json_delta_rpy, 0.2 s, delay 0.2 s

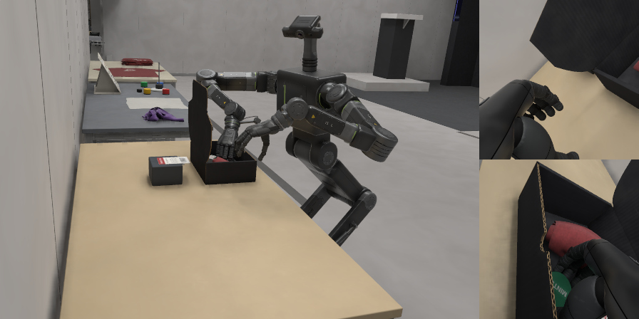R 405 5 22, 2 3 -100, 69 72 4, 43, tips 16 18 124, 22 76 125, 4 76 125, -12 70 122, -28 90 109. L 500 288 152, 18 -10 -98, -85 49 -21, 60, tips 15 -9 124, 21 -85 126, 4 -84 125, -12 -85 121, -27 -86 110. Base. Camera 1296 1472 594, -51 -80 -31, -85 52 5

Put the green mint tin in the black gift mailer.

{"right": {"grip": 0.44, "thumb": {"thumb_x": -0.5, "thumb_y": -17.0, "thumb_z": 3.0}, "index": {"index_x": 0.1, "index_y": 11.7, "index_z": 2.3}, "middle": {"middle_x": 0.2, "middle_y": 6.6, "middle_z": 1.5}, "ring": {"ring_x": 0.0, "ring_y": 1.1, "ring_z": 0.0}}}
